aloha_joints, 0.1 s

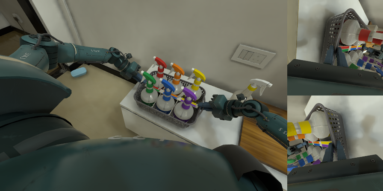R joints 58 26 -84 71 -82 35 29, 542 -7 434, 20 69 -70, 3 -72 -69, 12. L joints 64 56 -96 63 -35 48 -20, 529 316 436, 25 -67 -70, 2 -72 69, 12. Torso joints 52. Base. Head 32 52. Camera 93 40 973, 52 33 -79, 53 -85 0
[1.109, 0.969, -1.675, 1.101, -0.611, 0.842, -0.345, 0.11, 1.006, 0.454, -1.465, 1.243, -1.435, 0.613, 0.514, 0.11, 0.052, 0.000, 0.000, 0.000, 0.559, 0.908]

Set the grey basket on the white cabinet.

[1.105, 0.962, -1.681, 1.094, -0.624, 0.828, -0.342, 0.00, 1.002, 0.450, -1.469, 1.229, -1.440, 0.613, 0.514, 0.00, 0.052, 0.000, 0.000, 0.000, 0.557, 0.907]
